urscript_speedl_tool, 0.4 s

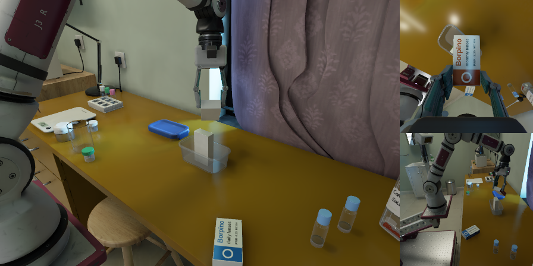R 27 247 671, 0 97 -26, 100 0 0, 54. Camera 455, -1 46 89, 100 1 0

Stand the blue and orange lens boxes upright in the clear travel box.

speedl(in_tool([0.056, -0.087, -0.046, -0.19, -0.51, -0.50]), a=5)
rq_move(152)
